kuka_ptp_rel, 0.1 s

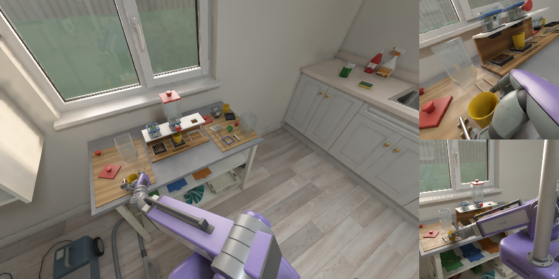R joints -24 63 31 -84 -32 168, 674 175 58, 72 42 -56, 50 -86 0, 45, tips 15 4 122, 15 91 122, 6 36 87, -9 32 78, -18 32 70. Torso joints 692. Base. Camera 22 125 874, 58 -41 -71, -58 -82 0

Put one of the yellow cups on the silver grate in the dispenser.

GRIP(38.8)
